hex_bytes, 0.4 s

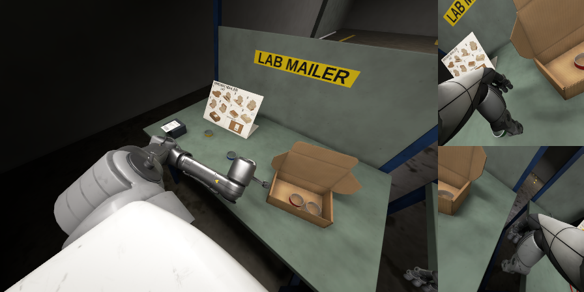R 551 588 -5, 0 100 1, 75 0 67, 50, tips 13 18 134, 25 84 136, 7 84 135, -11 84 131. L 131 595 367, 1 100 0, -39 1 -92, 83, tips 11 -1 134, 25 -101 136, 6 -101 136, -11 -101 131. Base. Camera 1566, 0 72 70, 100 0 0

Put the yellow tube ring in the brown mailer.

8057FF7FE80080080083F8008008008008008008008008008008008004BD5658617F87FC7B3318800800800800800800800800800800800800800800800
